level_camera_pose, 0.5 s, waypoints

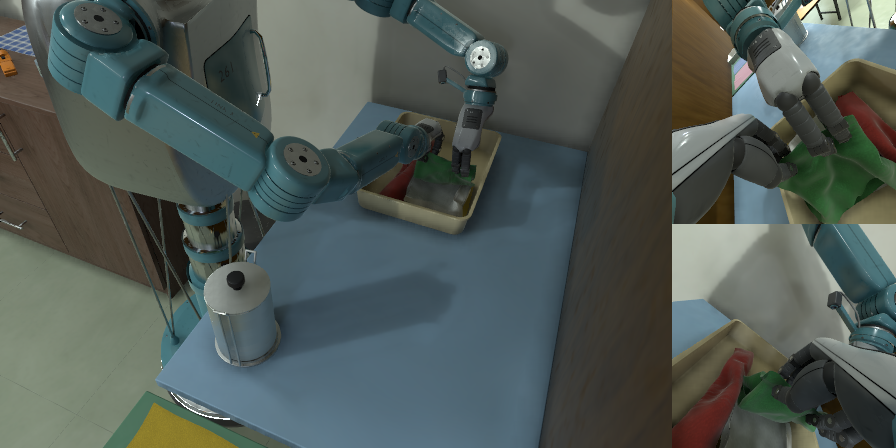R 195 680 910, 22 93 30, 55 -38 75, 0, tips 17 43 122, 22 58 124, 4 58 125. L 266 682 878, 10 99 12, 31 -14 94, 0, tips 16 -41 123, 21 -56 125, 4 -56 124. Base. Camera 1582, 0 70 72, 100 0 0
R549670477522593530555462575000t500500500i500500500m500500500 L567670470510599512531486594000t500500500i500500500m500500500 B500500500

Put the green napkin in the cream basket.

R546676472522593530555462575000t502520491i498485494m501491496 L564676464509599509531489594000t500491496i499507497m500502499
